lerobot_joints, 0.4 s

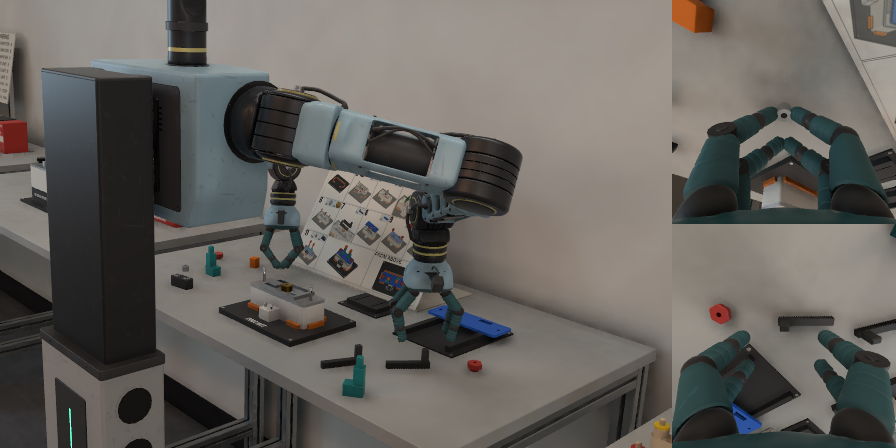R joints 76 60 -104 115 -109 70 96, 394 -232 882, 0 0 -100, -80 60 0, 70, tips 19 -43 131, 19 43 131, -19 43 131, -19 -43 131. L joints 77 51 -104 80 -82 68 -18, 479 286 862, -14 -15 -98, 73 -69 0, 11, tips 19 13 130, 19 -13 130, -19 -6 128, -19 7 128. Torso joints 771. Base. Camera -663 -1141 1422, 66 71 -25, 74 -67 4
{"right_j1.pos": 75.6, "right_j2.pos": 60.3, "right_j3.pos": -103.6, "right_j4.pos": 115.3, "right_j5.pos": -108.8, "right_j6.pos": 69.9, "right_j7.pos": 96.2, "right_grip.pos": 63, "right_thumb_x.pos": 18.8, "right_thumb_y.pos": -43.1, "right_thumb_z.pos": 131.1, "right_index_x.pos": 18.6, "right_index_y.pos": 43.3, "right_index_z.pos": 131.1, "right_middle_x.pos": -18.6, "right_middle_y.pos": 43.2, "right_middle_z.pos": 131.1, "right_ring_x.pos": -18.6, "right_ring_y.pos": -43.1, "right_ring_z.pos": 131.1, "left_j1.pos": 76.8, "left_j2.pos": 51.3, "left_j3.pos": -104.1, "left_j4.pos": 79.9, "left_j5.pos": -82.2, "left_j6.pos": 67.6, "left_j7.pos": -17.6, "left_grip.pos": 9, "left_thumb_x.pos": 19.0, "left_thumb_y.pos": 13.3, "left_thumb_z.pos": 129.9, "left_index_x.pos": 18.6, "left_index_y.pos": -13.4, "left_index_z.pos": 130.3, "left_middle_x.pos": -18.6, "left_middle_y.pos": -5.8, "left_middle_z.pos": 128.1, "left_ring_x.pos": -18.6, "left_ring_y.pos": 6.5, "left_ring_z.pos": 127.7, "t1.pos": 771.3, "forward.pos": 0.0, "left.pos": 0.0, "turn_left.pos": 0.0}

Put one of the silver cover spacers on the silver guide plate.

{"right_j1.pos": 75.6, "right_j2.pos": 60.3, "right_j3.pos": -103.6, "right_j4.pos": 115.3, "right_j5.pos": -108.8, "right_j6.pos": 69.9, "right_j7.pos": 96.2, "right_grip.pos": 63, "right_thumb_x.pos": 18.8, "right_thumb_y.pos": -43.8, "right_thumb_z.pos": 131.1, "right_index_x.pos": 18.6, "right_index_y.pos": 44.3, "right_index_z.pos": 131.1, "right_middle_x.pos": -18.6, "right_middle_y.pos": 44.2, "right_middle_z.pos": 131.1, "right_ring_x.pos": -18.6, "right_ring_y.pos": -44.2, "right_ring_z.pos": 131.0, "left_j1.pos": 83.5, "left_j2.pos": 62.6, "left_j3.pos": -103.4, "left_j4.pos": 112.4, "left_j5.pos": -89.4, "left_j6.pos": 67.9, "left_j7.pos": 25.8, "left_grip.pos": 0, "left_thumb_x.pos": 19.0, "left_thumb_y.pos": 3.5, "left_thumb_z.pos": 126.1, "left_index_x.pos": 18.6, "left_index_y.pos": 2.5, "left_index_z.pos": 122.9, "left_middle_x.pos": -18.6, "left_middle_y.pos": 3.5, "left_middle_z.pos": 123.2, "left_ring_x.pos": -18.6, "left_ring_y.pos": -2.1, "left_ring_z.pos": 123.5, "t1.pos": 771.4, "forward.pos": -0.2, "left.pos": 0.1, "turn_left.pos": 0.0}
